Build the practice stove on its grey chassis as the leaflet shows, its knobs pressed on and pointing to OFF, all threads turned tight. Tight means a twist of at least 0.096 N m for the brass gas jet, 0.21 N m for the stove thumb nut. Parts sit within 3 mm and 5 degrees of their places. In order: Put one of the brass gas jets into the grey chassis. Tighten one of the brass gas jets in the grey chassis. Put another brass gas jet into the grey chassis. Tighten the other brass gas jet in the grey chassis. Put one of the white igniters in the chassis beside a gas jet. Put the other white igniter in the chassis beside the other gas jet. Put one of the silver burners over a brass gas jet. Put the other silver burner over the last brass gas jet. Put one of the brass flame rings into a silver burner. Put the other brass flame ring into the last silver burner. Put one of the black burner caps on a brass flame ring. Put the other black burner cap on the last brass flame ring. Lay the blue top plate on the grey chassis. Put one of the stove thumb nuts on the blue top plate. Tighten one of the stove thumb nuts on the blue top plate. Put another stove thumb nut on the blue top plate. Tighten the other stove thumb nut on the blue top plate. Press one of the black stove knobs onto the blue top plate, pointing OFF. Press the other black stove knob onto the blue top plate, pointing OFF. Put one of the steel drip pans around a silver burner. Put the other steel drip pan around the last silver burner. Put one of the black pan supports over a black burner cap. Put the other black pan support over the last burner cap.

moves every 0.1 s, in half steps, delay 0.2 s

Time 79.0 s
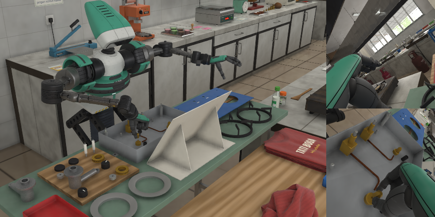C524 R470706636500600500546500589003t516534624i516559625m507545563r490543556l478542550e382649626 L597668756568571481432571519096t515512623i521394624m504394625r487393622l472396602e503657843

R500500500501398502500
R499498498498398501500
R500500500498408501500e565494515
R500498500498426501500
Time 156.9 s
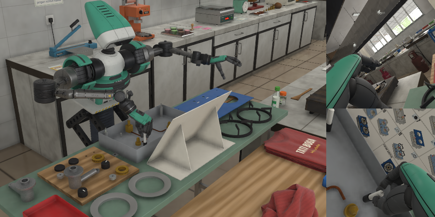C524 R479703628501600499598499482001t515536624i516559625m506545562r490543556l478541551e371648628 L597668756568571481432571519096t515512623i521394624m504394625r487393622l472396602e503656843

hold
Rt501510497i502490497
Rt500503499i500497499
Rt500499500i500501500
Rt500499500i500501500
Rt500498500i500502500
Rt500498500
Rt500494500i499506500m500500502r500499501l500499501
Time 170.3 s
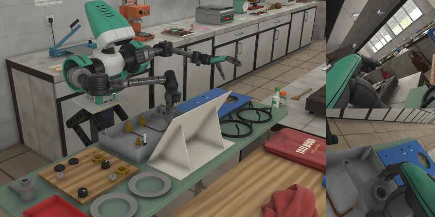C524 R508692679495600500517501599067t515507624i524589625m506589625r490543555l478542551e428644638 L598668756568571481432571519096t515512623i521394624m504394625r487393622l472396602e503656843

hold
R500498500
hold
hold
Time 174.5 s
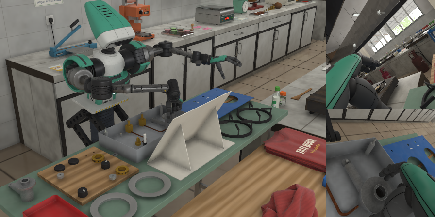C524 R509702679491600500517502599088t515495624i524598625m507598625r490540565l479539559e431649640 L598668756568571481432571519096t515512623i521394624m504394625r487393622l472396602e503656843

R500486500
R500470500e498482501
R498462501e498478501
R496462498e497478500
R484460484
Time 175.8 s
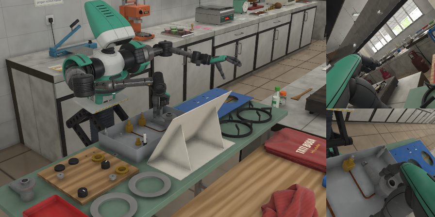C524 R491687661493600500517501599092t515493624i524600625m507600625r490540566l478539560e411643630 L597668756568571481432571519096t515512623i521394624m504394625r487393622l472396602e503656843

R423504421499500498500e426504489
R421504422e431510493
R423506421e435510497
R426506421500500500500e440508501
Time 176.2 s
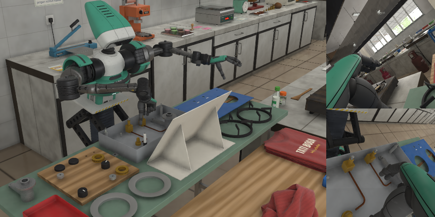C524 R475689644495600500517501598092t515493624i524600625m507600625r490540566l478539560e395645627 L598668756568571481432571519096t515512623i521394624m504394625r487393622l472396602e503656843

R426506421502500499500e447504503
R424506423
R424506423499500498500
R423506421
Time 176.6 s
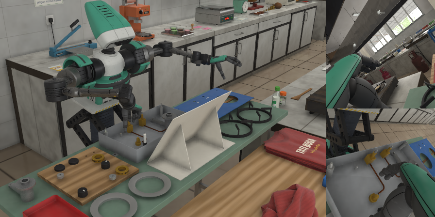C524 R459690627496600501517500599092t515493624i524600625m507600625r490540566l478539560e382647626 L598668756568571481432571519096t515512623i521394624m504394625r487393622l472396602e503656843

R423504421499500498500
R424506423
R426506421e487498503
R426506421500498500500e491496502 Le497504500
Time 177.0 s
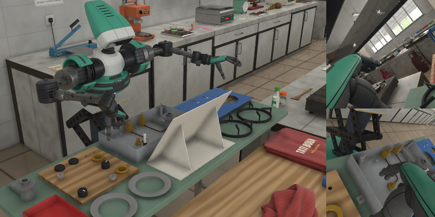C524 R445691613498600500517500598092t515493624i524600625m507600625r490540566l478539560e373649628 L597668756568571481432571519096t515512623i521394624m504394625r487393622l472396602e503656843

R424504423499498498500e497498500
R427506426499500498500e503502500
R434502428e514490498 Le500500500
R447504443e523478496
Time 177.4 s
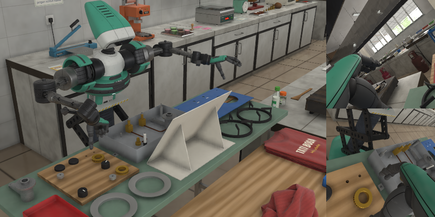C524 R427693595499600501517499599092t515493624i524600625m507600625r490540566l478539560e371649628 L597668756568571481432571519096t515512623i521394624m504394625r487393622l472396602e503657843

R461504460e521476498
R481498477
hold
hold
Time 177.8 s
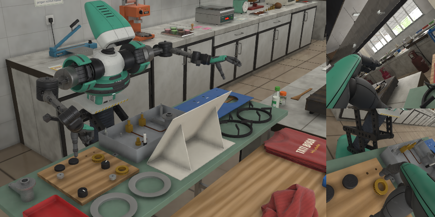C524 R415694582500600501517499599092t515493624i524600625m507600625r490540566l478539560e374646628 L597668756568571481432571519096t515512623i521394624m504394625r487393622l472396602e503657843

hold
hold
B500495500
B500485500
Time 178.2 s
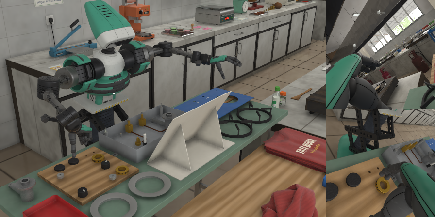C524 R414694581500600500517500599092t515493624i524600625m507600625r490540566l478539560e375645628 L597668756568571481432571519096t515512623i521394624m504394625r487393622l472396602e503656843

B500473500
B499463500
B499455500
B499449500
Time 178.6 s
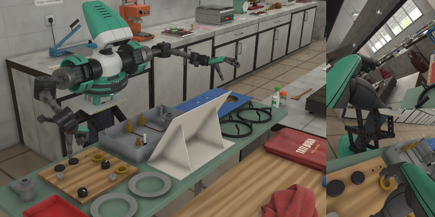C524 R410693576499600500517500599092t515493624i524600625m507600625r490540566l478539560e372645623 L593668751568571481432571519096t515512623i521394624m504394625r487393622l472396602e499656839

B499444500
B499442500
B499442500
B499445499
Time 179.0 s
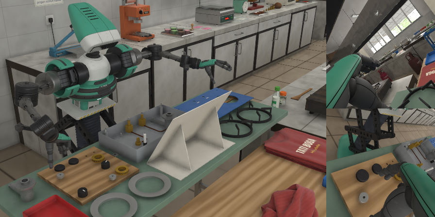C524 R395694559500600500517500599092t515493624i524600625m507600625r490540566l478539560e358645608 L578668734568571481432571519096t515512623i521394624m504394625r487393622l472396602e486656823

B499449499
B499455500
B499463500
B499473500
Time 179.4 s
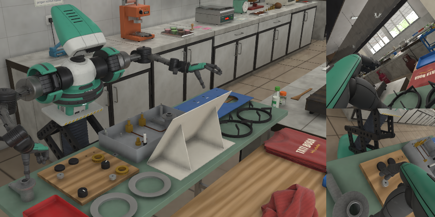C524 R379694542500600500517500599092t515493624i524600625m507600625r490540566l478539560e342645590 L563667716568571481432571519096t515512623i521394624m504394625r487393622l472396602e470656805

B500484500
hold
hold
hold
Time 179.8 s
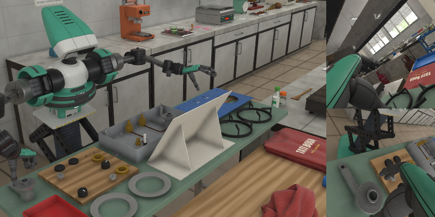C524 R373694534500600500517500599092t515493624i524600625m507600625r490540566l478539560e334645581 L556667708568571481432571519096t515512623i521394624m504394625r487393622l472396602e462656796

hold
hold
hold
hold
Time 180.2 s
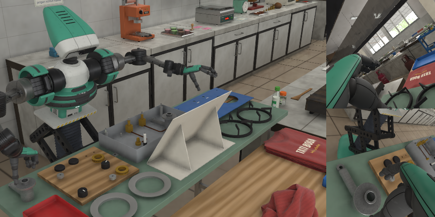C524 R373694535500600500517500599092t515493624i524600625m507600625r490540566l478539560e334645581 L557668709568571481432571519096t515512623i521394624m504394625r487393622l472396602e462656796

hold
hold
hold
R498518501
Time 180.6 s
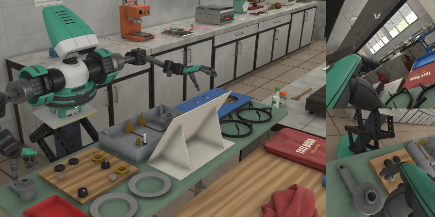C524 R373694535500600500517500599092t515493624i524600625m507600625r490540566l478539560e334645581 L557668709568571481432571519096t515512623i521394624m504394625r487393622l472396602e462656796

R498534501
R497536503
R500530503
R500528503
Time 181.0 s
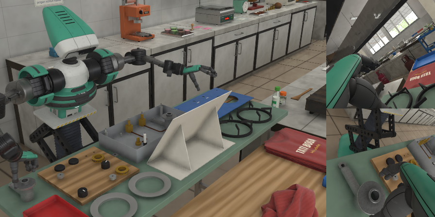C524 R373698535500600500517500599092t515493624i524600625m507600625r490540566l478539560e334646581 L557668709568571481432571519096t515512623i521394624m504394625r487393622l472396602e462656796

R500524500
R500516500
hold
hold
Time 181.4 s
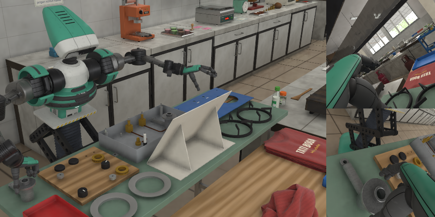C524 R373704535500600500517500599092t515493624i524600625m507600625r490540566l478539560e333648581 L557668709568571481432571519096t515512623i521394624m504394625r487393622l472396602e462656796

hold
Rt500506500i500494500m500494500
hold
Rt500505500i500495500m500494500
Rt500505500i500494500m500495500
Rt500506500i500494500m500495500
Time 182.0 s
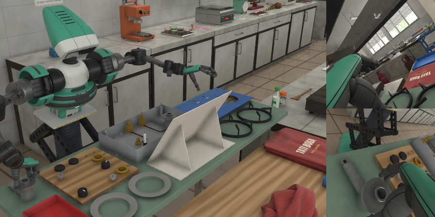C524 R373704535500600500517500599082t515498624i524595625m507596625r490540566l478539560e333648581 L557668709568571481432571519096t515512623i521394624m504394625r487393622l472396602e462656796

Ri500494500m500495500
Rt500502500i500494500m500495500
Rt499500500i500499500m500495500
Rt500505500i500498500m500499500
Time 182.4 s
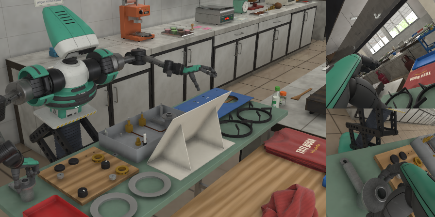C524 R373704535500600500517500599071t515503624i524589625m506590625r490540566l478539560e333648581 L557668709568571481432571519096t515512623i521394624m504394625r487393622l472396602e462656796

Rt500513500i499496500m500497500r500500498l501500498
Rt501520499i499492500m500494499r500500497
Rt501520499i499491500m500492499r500500497l501500497
Rt501520499i499489500m500490499r500500497
Rr500500497l501500497
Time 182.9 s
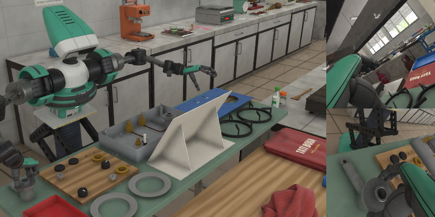C524 R373704535500600500517500599068t515505624i524588625m506588625r490540563l479539557e333648581 L557668709568571481432571519096t515512623i521394624m504394625r487393622l472396602e462656796

Rr500500497
Rr500500497l500500498
Rr500500497l500500498
hold
Rr500501498l500501498
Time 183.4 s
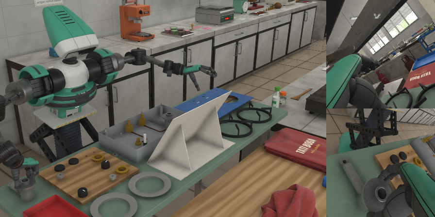C524 R373704535500600500517500599067t515505624i524587625m506588625r491540560l479539554e333648581 L557668709568571481432571519096t515512623i521394624m504394625r487393622l472396602e462656796

hold
hold
R500482500r499501499l500501499
R502466506
R514452525
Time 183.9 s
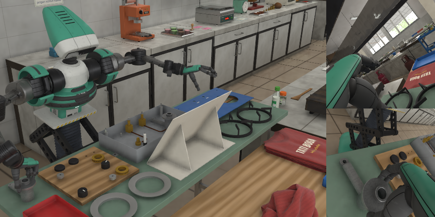C524 R373704535500600500517500599067t515505624i524587625m506588625r491541557l479540552e333648581 L557668709568571481432571519096t515512623i521394624m504394625r487393622l472396602e462656796

R526446546r500502499l500501500
R538450570
R548458585e461492512
R556470591e469492510
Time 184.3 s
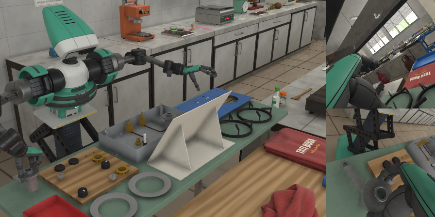C524 R377694542500600500517500599067t515505624i524587625m506588625r490543556l478542551e329646582 L557668709568571481432571519096t515512623i521394624m504394625r487393622l472396602e462656796

R560474593e482494507
R563480593e490496503
R566480591e501494502
R568484589502502499500e510492497
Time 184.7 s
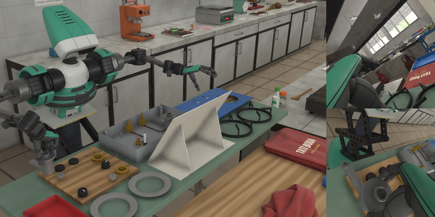C524 R389688561499600499517501599067t515505624i524587625m506588625r490543556l478542551e323645584 L557668709568571481432571519096t515512623i521394624m504394625r487393622l472396602e462656796

R569482588e519488494
R571482587e530484493
R572482585e540482492
R575482583e548480491
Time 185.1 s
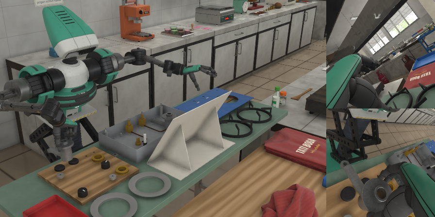C524 R403685579499600499518501598067t515505624i524587625m506588625r490543556l478542551e325643583 L557668709568571481432571519096t515512623i521394624m504394625r487393622l472396602e462656796

R578482580e556478492
R582482578e563476494
R583482579e573476496
R584482578e574476500
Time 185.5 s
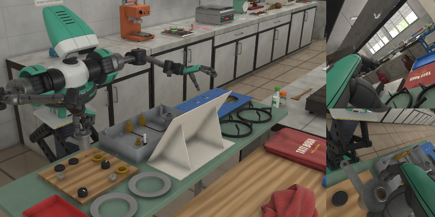C524 R418681596499600499518501598067t515505624i524587625m506588625r490543556l478542551e335639582 L557668709568571481432571519096t515512623i521394624m504394625r487393622l472396602e462656796

R586482574e580476505
R588486570e587480510
R591486570e587482516
R592490569e593484523
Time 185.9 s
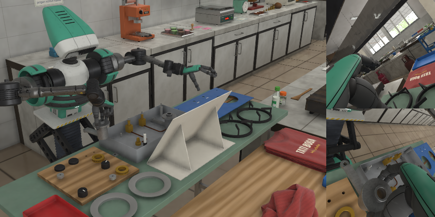C524 R435678612499600499518501598067t515505624i524587625m506588625r490543556l478542551e351634582 L557668709568571481432571519096t515512623i521394624m504394625r487393622l472396602e462656796

R594494567e590488529
R594506565e595496535
R593514560e589504540
R581534549e575514536
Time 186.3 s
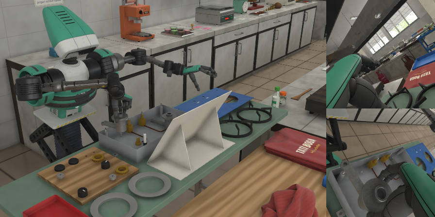C524 R452676624499600500518501598067t515505624i524587625m506588625r490543556l478542551e370630586 L557668709568571481432571519096t515512623i521394624m504394625r487393622l472396602e462657796

R564548538e559522529
R539554522e538524517
R518546509e515520506
R504526502
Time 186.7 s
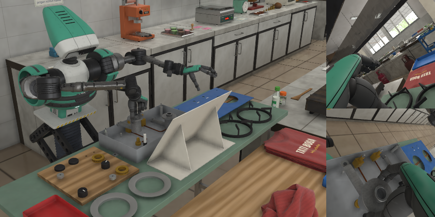C524 R469684636499600500518500598067t515505624i524587625m506588625r490543556l478542551e387632594 L557668709568571481432571519096t515512623i521394624m504394625r487393622l472396602e462656796

hold
hold
hold
R502510496502504506500
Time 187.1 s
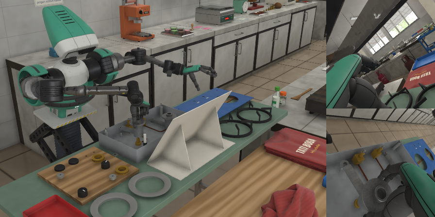C524 R470689636499600500518500598067t515505624i524587625m506588625r490543556l478542551e389635595 L557668709568571481432571519096t515512623i521394624m504394625r487393622l472396602e462656796

R503520495503506510500
R502526496502504509500
R500522497501502504500
R500512500
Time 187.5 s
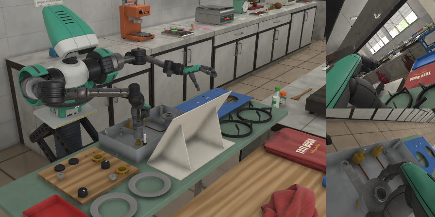C524 R471691636496600501520500598067t515505624i524587625m506588625r490543556l478542551e390637595 L557668709568571481432571519096t515512623i521394624m504394625r487393622l472396602e462656796

hold
R498498501
hold
hold
R498502501501500504500
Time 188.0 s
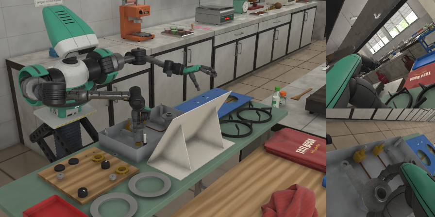C524 R471694635494600502521500598067t515505624i524587625m506588625r490543556l478542551e391639595 L557668709568571481432571519096t515512623i521394624m504394625r487393622l472396602e462656796

R498506504
R500508506501500504500e507514502
R500506503e504516499
Re500512497
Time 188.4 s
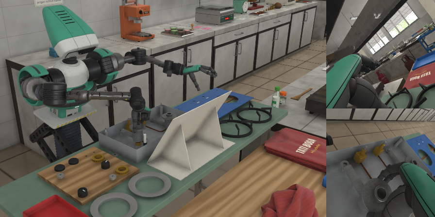C524 R471695636492600502521500598067t515505624i524587625m506588625r490543556l478542551e392639595 L557668709568571481432571519096t515512623i521394624m504394625r487393622l472396602e462656796

R497502497
R499502498
R501502502
R501502502
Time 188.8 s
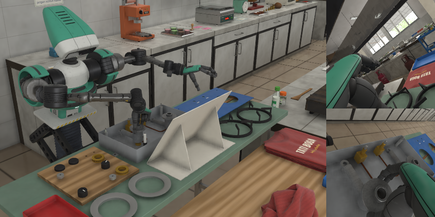C524 R471696636491600502521500598067t515505624i524587625m506588625r490543556l478542551e392642595 L557668709568571481432571519096t515512623i521394624m504394625r487393622l472396602e462657796

R498502501
hold
hold
hold
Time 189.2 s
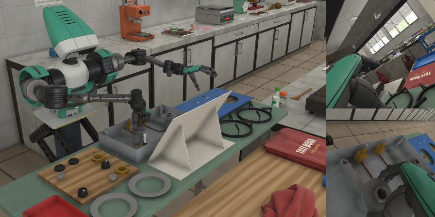C524 R471697636491600502521500598067t515505624i524587625m506588625r490543556l478542551e392642595 L557668709568571481432571519096t515512623i521394624m504394625r487393622l472396602e462657796

R500488500
R498480501t502520499
R498482501
hold
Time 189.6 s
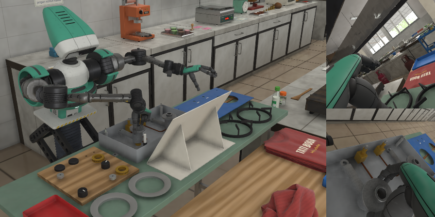C524 R471696636491600502521500598067t515505624i524587625m506588625r490543556l478542551e392642595 L557668709568571481432571519096t515512623i521394624m504394625r487393622l472396602e462657796

hold
hold
R502502499
R502506499500498500500
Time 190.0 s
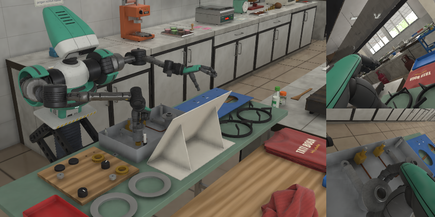C524 R470695636491600502521500598067t516505624i524587625m506588625r490543556l478542551e392641595 L557668709568571481432571519096t515512623i521394624m504394625r487393622l472396602e462657796

R503506500
R503502503
R498500501
R496500498
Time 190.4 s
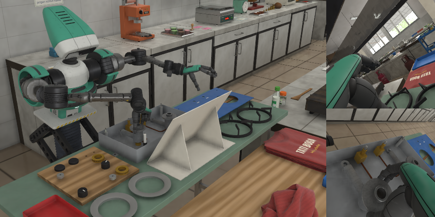C524 R471696636491600502520500598067t516505624i524587625m506588625r490543556l478542551e393642595 L557668709568571481432571519096t515512623i521394624m504394625r487393622l472396602e462657796

R496500495
R499502496
R503502497
R504502502
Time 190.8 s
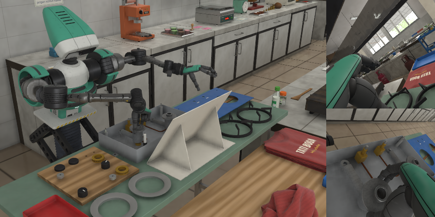C524 R471696636491600502520500598067t516505624i524587625m506588625r490543556l478542551e392642595 L557668709568571481432571519096t515512623i521394624m504394625r487393622l472396602e462657796

hold
R501500504
R498500501
R497502500
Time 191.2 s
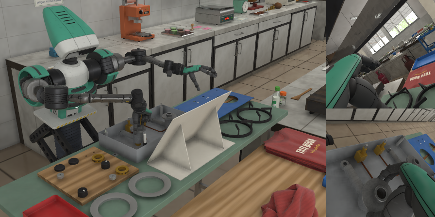C524 R471697636491600502520500598067t516505624i524587625m506588625r490543556l478542551e393643595 L557668709568571481432571519096t515512623i521394624m504394625r487393622l472396602e462657796

hold
hold
hold
R498506501
R498516501e497502500
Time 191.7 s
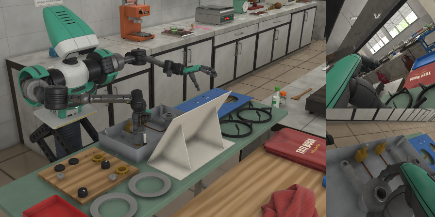C524 R471697636491600502520500598067t516505624i524587625m506588625r490543556l478542551e393643595 L557668709568571481432571519096t515512623i521394624m504394625r487393622l472396602e462657796

R498520501e497504500
R500518500e500506500
R500512500e500506500
hold
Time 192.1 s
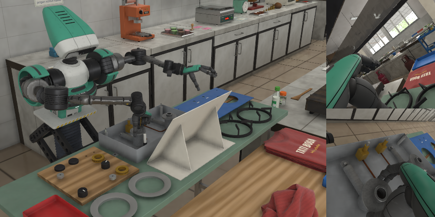C524 R471701636491600502520500598067t516505624i524587625m506587625r490543556l478542551e393643595 L557668709568571481432571519096t515512623i521394624m504394625r487393622l472396602e462656796

hold
hold
R500504500t500515500i499493500m500493499
Rt500505500i500498500m500498500
Rt500499500i500501500m500501500
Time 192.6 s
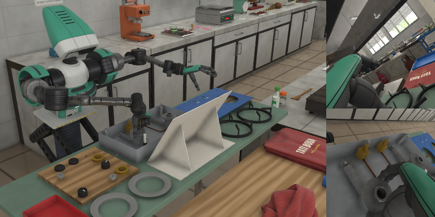C524 R471701636492600502520500598067t516505624i524587625m506587625r490543556l478542551e393644595 L556668709568571481432571519096t515512623i521394624m504394625r487393622l472396602e462656796

Rt500499500
Rt500499500i500502500m500502500
Rt500498500i500503500m500503500
Rt500495500i500506500m500506500r500499501l500499501
Rt499493500i500508500m500508500r500499502l500500503
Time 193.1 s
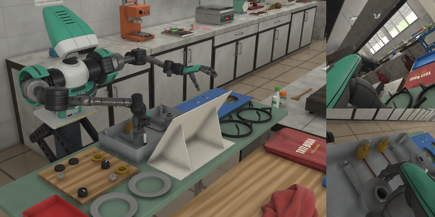C524 R471702636491600502520500598072t516502624i524589625m506589625r490543556l478542551e393644595 L557668709568571481432571519096t515512623i521394624m504394625r487393622l472396602e462656796

Rt499495500r500498506l500499504
Rr500499504l501497504
Rr500499507l501498505
hold
